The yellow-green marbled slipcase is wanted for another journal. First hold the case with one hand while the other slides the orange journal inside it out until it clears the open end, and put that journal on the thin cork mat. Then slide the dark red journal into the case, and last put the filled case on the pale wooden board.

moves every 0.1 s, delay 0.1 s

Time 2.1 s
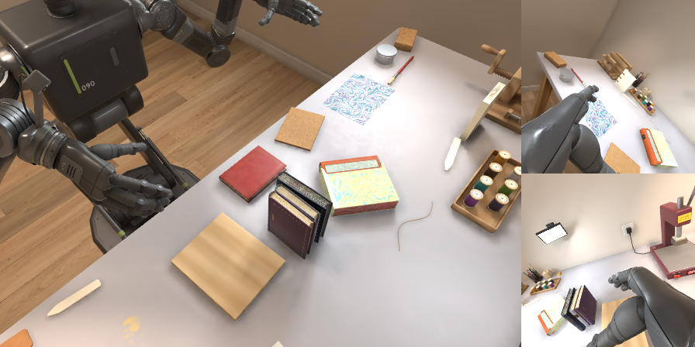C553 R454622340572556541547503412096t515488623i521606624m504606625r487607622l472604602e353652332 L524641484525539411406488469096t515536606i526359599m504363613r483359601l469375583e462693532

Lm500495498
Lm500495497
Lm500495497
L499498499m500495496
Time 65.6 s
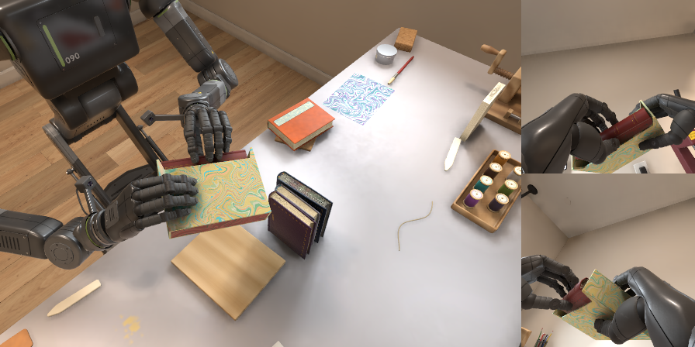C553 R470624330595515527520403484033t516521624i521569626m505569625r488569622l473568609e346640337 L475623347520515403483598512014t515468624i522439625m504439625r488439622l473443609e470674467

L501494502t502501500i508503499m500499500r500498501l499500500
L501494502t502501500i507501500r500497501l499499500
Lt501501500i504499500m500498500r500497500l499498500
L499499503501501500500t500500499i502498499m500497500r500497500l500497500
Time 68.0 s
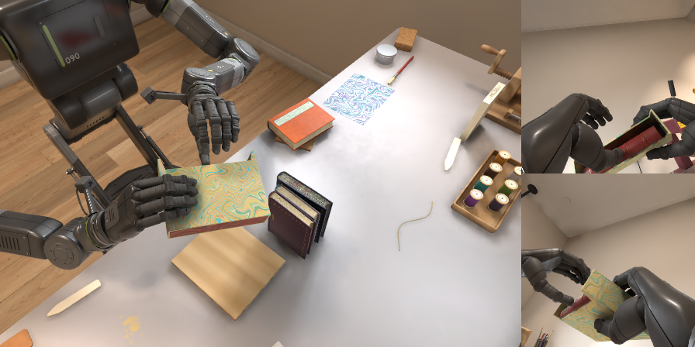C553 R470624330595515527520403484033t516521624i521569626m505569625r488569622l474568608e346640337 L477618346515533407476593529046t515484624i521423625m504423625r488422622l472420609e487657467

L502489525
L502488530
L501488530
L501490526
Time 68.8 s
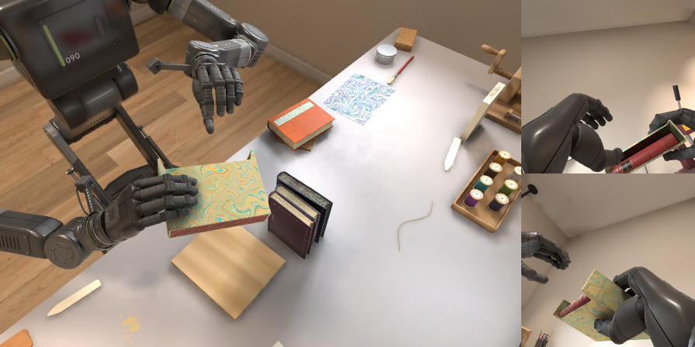C553 R470624330595515527520403484033t516521624i521569626m505569625r488569622l473568609e346640337 L479612361515532407476593529046t515484624i521423625m504423625r488422622l472420609e494653479

hold
hold
hold
R500504502e501507500 L499504501e491518494
R500513501e501519500 L500514500e482541489
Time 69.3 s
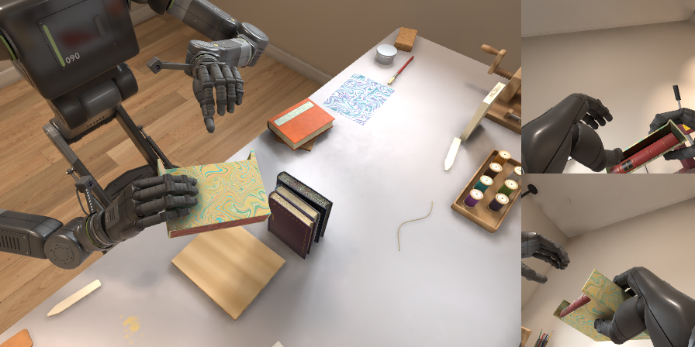C553 R470625330595515527520403484033t516521624i521569626m505569625r488569622l473568609e346640337 L479612361515532407477593529046t515484624i521423625m504423625r488422622l472420609e493655479

R501524501e502530500 L500525500501500501500e476558485
R500528500501500500500e501534499 L501528500e475559485
R500527501e501533499 L500527501e477553486
R499522501e500530498 L500524502e481546487
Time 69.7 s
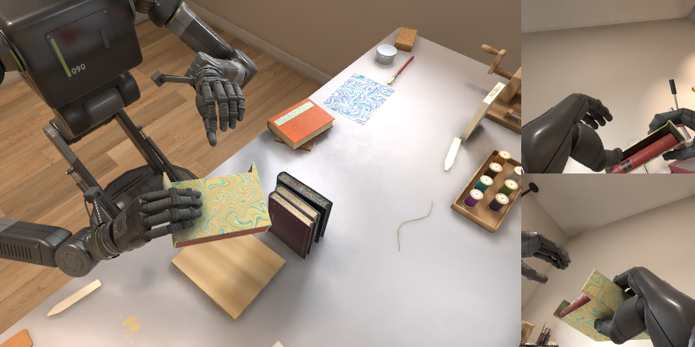C553 R470635330595516527521404483033t516521624i521569626m505569625r488569622l473568609e346650337 L480622361514534407476592530046t515484624i521423625m504423625r488422622l472420609e485672475

R499518502e500529497 L499520502e484542486
R499512502499500499500e500527496 L499513503499500499500e488537483
R498503502e500519497 L498504503e489527483
hold
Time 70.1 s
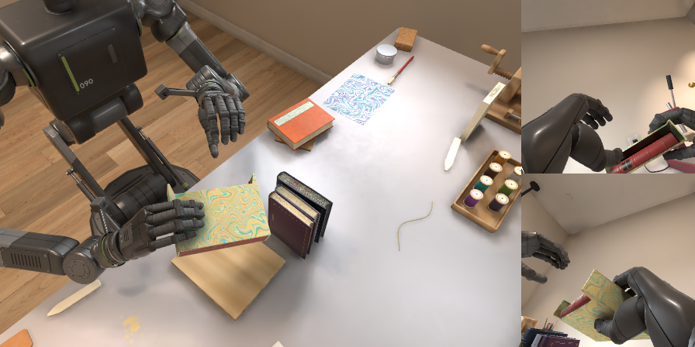C553 R470643330595516527520403484033t516521624i521569626m505569625r488569622l473568609e346661336 L480630361515533407476593529046t515484624i521423625m504423625r488422622l472420609e479689470

hold
R499498502500500499500m500491497l500496500
R500500502
hold
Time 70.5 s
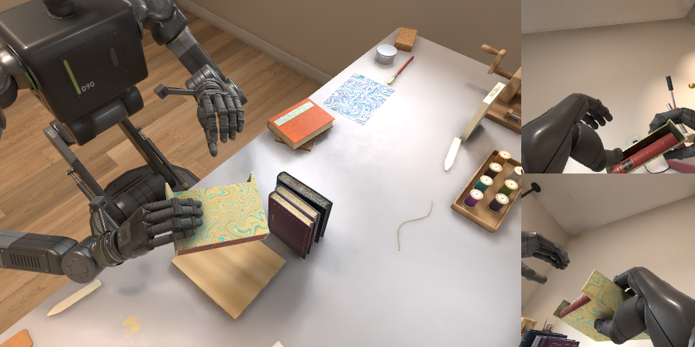C553 R470641330595515527520403484033t516521624i521569626m505569625r488569622l473568609e345663336 L479629361515533407477593529046t515484624i521423625m504423625r488422622l472420609e477692467

R501500501500499500500 L503499502
R501500501499498500500 L506497507
R501500501497497501500e503486494 L514493514
R501502500495495502500 L523489523
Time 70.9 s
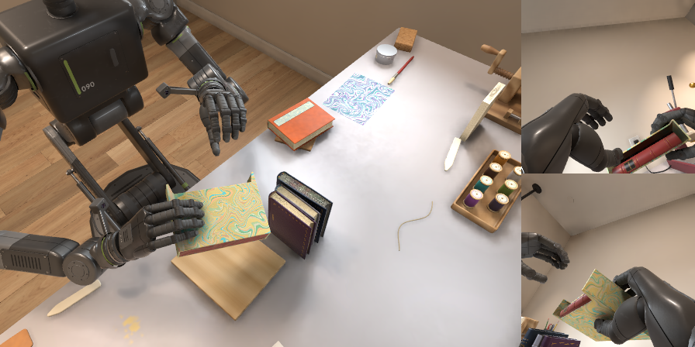C553 R470642330594516529521403486033t516521624i521569626m505569625r488569622l473568609e346661335 L482628363515533407476593529046t515484624i521423625m504423625r488422622l472420609e479691469

R502502499493493503500e508473491 L532486530
R503504499492491503500e512472491 L538484535
R504505499492490503500e515472493 L539483536
R505510498492490504500e519476495 L537484534
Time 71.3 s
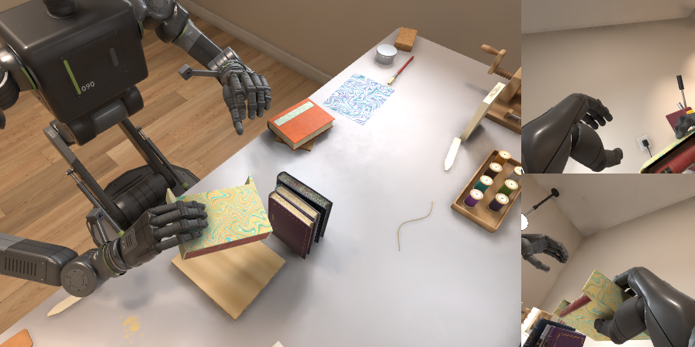C553 R471644330591523536526403496033t516521624i521569626m505569625r488569622l473568609e348653332 L494623373515533407477593529046t515484624i521423625m504423625r488422622l472420609e487686479

R506515498491489504500e525478497 L530486529
R507525498489488505500e532482500 L520491520
R509533498489487505500e540486504 L512494512
R510536498489487505500e546491509
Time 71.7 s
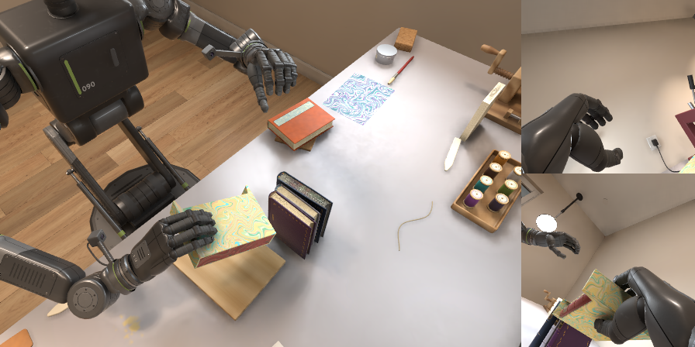C553 R473653329582534546532406513033t516521624i521569626m505569625r488569622l473568609e357645330 L505619383515533407476593529046t515484624i521423625m504423625r488422622l472420609e495677494

R509533499491489504500e545497511 L501499502
R506523500493492503500e535500511
R503513500496496501500
R500504501498498500500 L498498501
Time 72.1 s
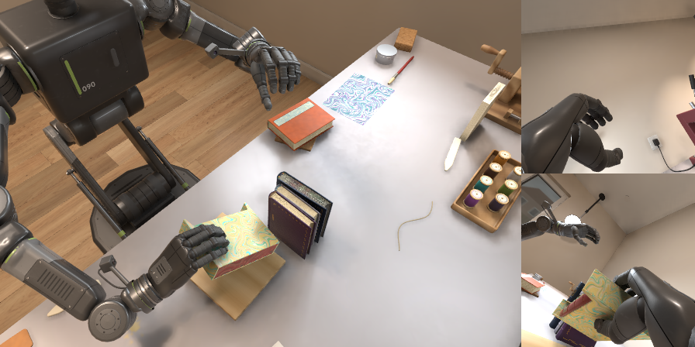C553 R477666328573544552534410529033t516521624i521569626m505569625r488569622l473568609e375642334 L506619383515533407476593529046t515484624i521423625m504423625r488422622l472420609e496676495

R499500501
hold
hold
hold
hold
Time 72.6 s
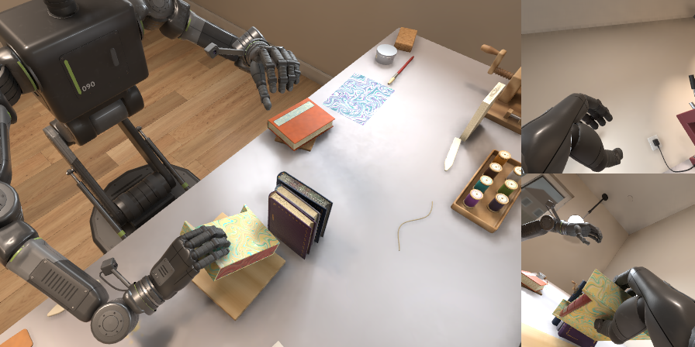C553 R477666328572545552534411529033t516521624i521569626m505569625r488569622l473568609e376643334 L506619383515533407476593529046t515484624i521423625m504423625r488422622l472420609e496676495

hold
L498499500
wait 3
R499501501500501500500
R498505501499501500500e502500501
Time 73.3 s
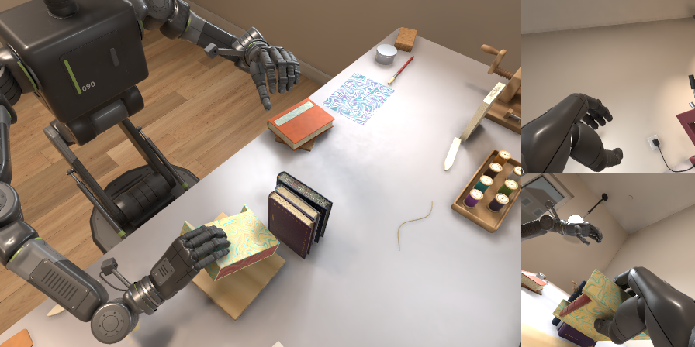C553 R477666328572545552534411529033t516521624i521569626m505569625r488569622l473568609e376643334 L506619383515533407476593529046t515484624i521423625m504423625r488422622l472420609e496676495

R498510501499501500500e504500502
R498512500499501500500e506500502
R499513501e507503503
R499510500499501500500
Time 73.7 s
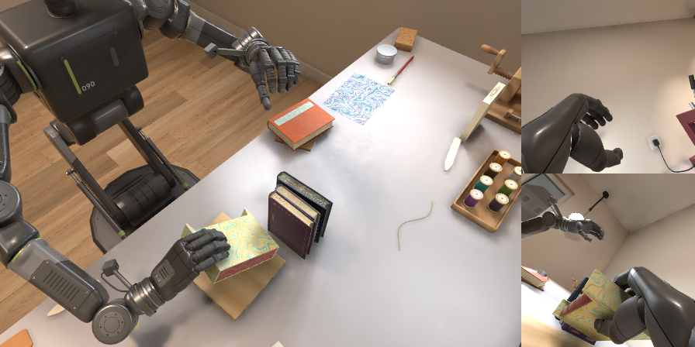C553 R477671328573546551535411530033t516521624i521569626m505569625r488569622l473568609e377643334 L506619383515533407476593529046t515484624i521423625m504423625r488422622l472420609e496676495

R499506501
R498503500
R499501501t499541484r501495498l501496499
hold
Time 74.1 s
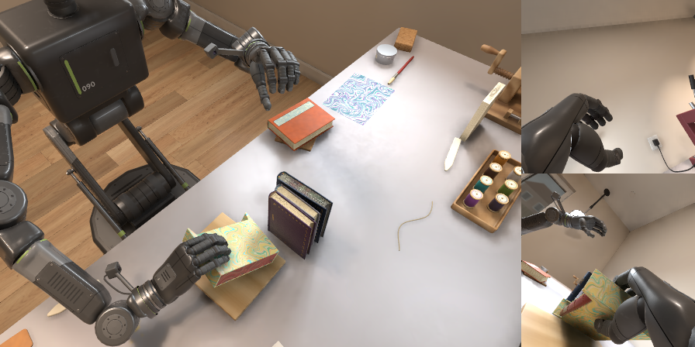C553 R477674328573547550536412530033t516521624i521569626m505569625r488569622l473568609e378644335 L506619383515533407476593529046t515484624i521423625m504423625r488422622l472420609e496676495

hold
R499498501
hold
Rt498522495i499490498m500495499r500498500l501498500
R499498501499500501500t500501500i500499500m500499500r500499500l500499500
R497498500498500503500t500499500i500501500m500501500r500501500l500501500
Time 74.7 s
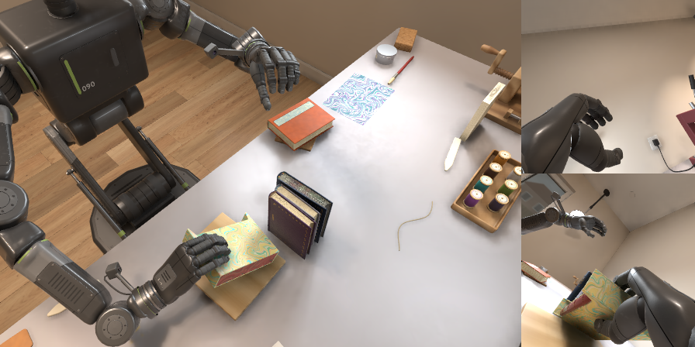C553 R477674328573547550536412530034t516520625i521569626m505569625r488569622l473568609e378644335 L506619383515533407476593529046t515484624i521423625m504423625r488422622l472420609e496676495

R495500498497501506500t500500499i501502500m500502500r500502500l500502500
R493503495496501508500t500500499i500503500m500503500r500503500l500503500
R491505494496500508500t500500499i500503500m500503500r500504500l500504500
R490507493496500508500t500496500i500508500m500508500r500508500l500510500
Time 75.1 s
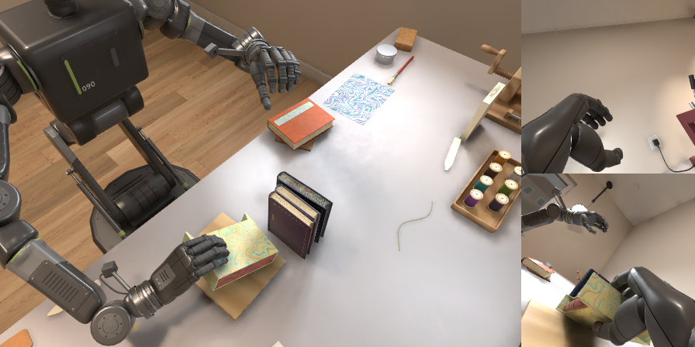C553 R475675327570553548542415532040t516516624i521571626m505571625r488570621l473569609e376641334 L506619383515533407476593529046t515484624i521423625m504423625r488422622l472420609e496676495

R490507493497500506500t499492500i500512499m500513500r500513500l499515500
R491508494498500504500t499486500i500515499m500517500r500515500l500515501
R491509494499500502500t499488500m500511500r500511500l500510500
R490509494t500492500
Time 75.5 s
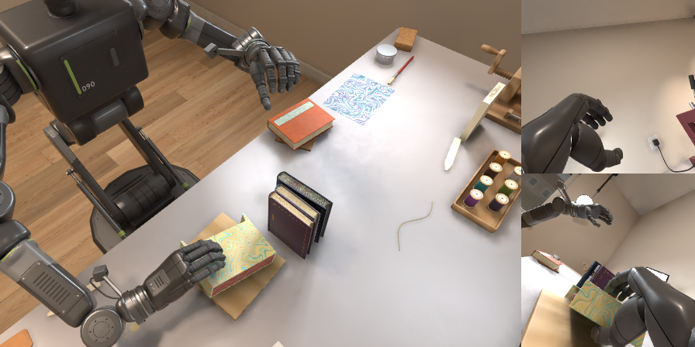C553 R471679324565561546549420535063t515506624i521584625m505584625r488584622l473585609e375639333 L506619383515533407476593529046t515484624i521423625m504423625r488422622l472420609e496676495

R490507494l500502499
R489504493t500501500l499502499
R487502492t500500499
R486498491m499500500
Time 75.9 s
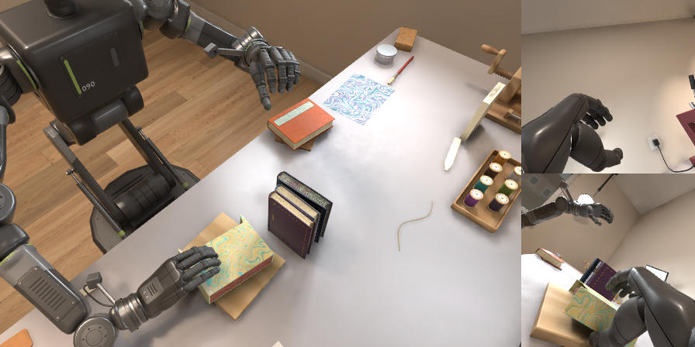C553 R468682322565561546550421536072t515502624i521589625m505589625r488589622l473590608e374641333 L506619383515533407476593529046t515484624i521423625m504423625r488422622l472420609e496676495

R485490490t500499500
R485481489t500503501
R484473489
R485468490
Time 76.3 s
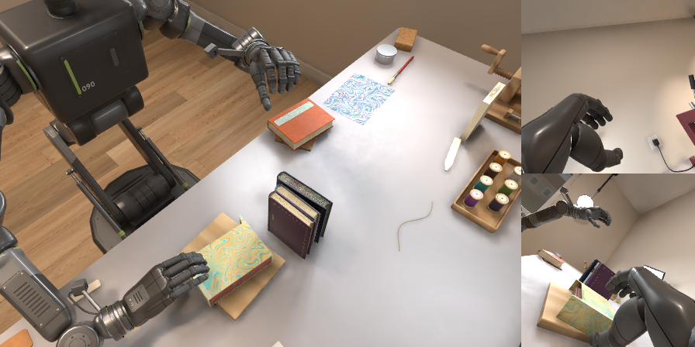C553 R462680317565561546550421536073t515501624i521589625m504589625r488589622l472591608e370639332 L506619383515533407476593529046t515484624i521423625m504423625r488422622l472420609e496676495

R486468491
R489473494
R492480496
R496488498
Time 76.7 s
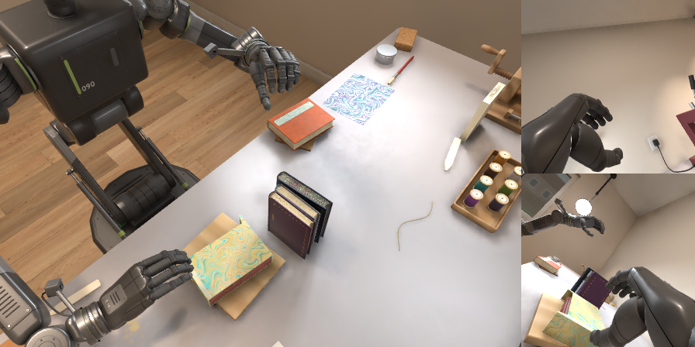C553 R457668314565561546550421536070t515504625i521589625m504589625r488589622l472591608e364633330 L506619383515533407476593529046t515484624i521423625m504423625r488422622l472420609e496676495

hold
hold
hold
hold
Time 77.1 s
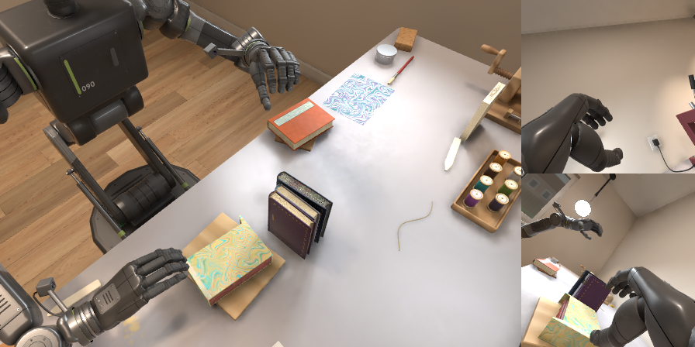C553 R456665313564561546550421536070t515504625i521589625m504589625r488589622l472591608e363631330 L506619383515533407476593529046t515484624i521423625m504423625r488422622l472420609e496676495

hold
hold
hold
hold
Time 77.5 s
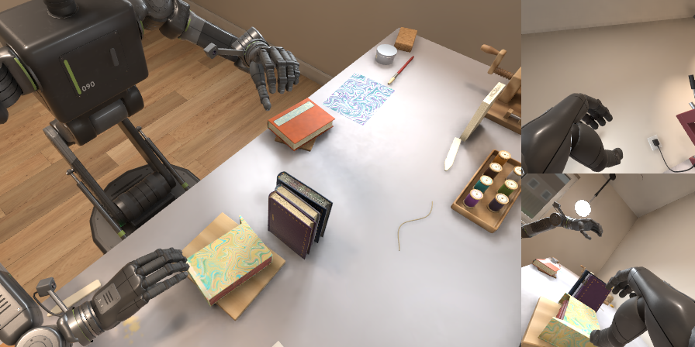C553 R456665313564561546550421536070t515504625i521589625m504589625r488589622l472591608e363631330 L506619383515533407476593529046t515484624i521423625m504423625r488422622l472420609e496676495

hold
hold
hold
hold
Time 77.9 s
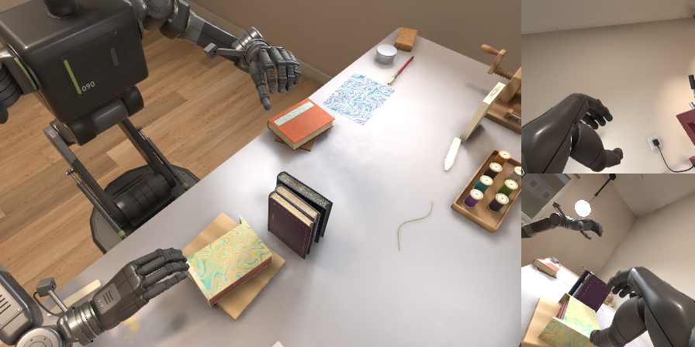C553 R456665313564561546550421536070t515504625i521589625m504589625r488589622l472591608e363631330 L506619383515533407476593529046t515484624i521423625m504423625r488422622l472420609e496676495

done
